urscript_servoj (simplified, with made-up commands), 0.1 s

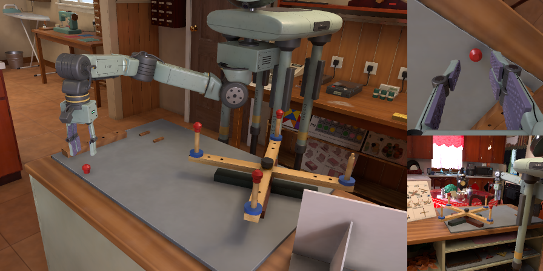R joints 42 105 -84 71 -77 100 -6, 827 -56 96, 0 0 -100, 59 -80 -1, 43. Torso joints 618. Base. Camera 1207 828 556, -64 -65 -41, -72 69 4
servoj([0.7377, 1.8275, -1.4688, 1.2431, -1.3517, 1.7485, -0.0969])
rq_move(163)
set_torso([0.618])
set_base([0.000, 0.000, 0.0000])

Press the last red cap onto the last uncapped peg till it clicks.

servoj([0.7452, 1.8230, -1.4715, 1.2552, -1.3585, 1.7378, -0.0947])
set_base([0.000, 0.000, -0.0001])
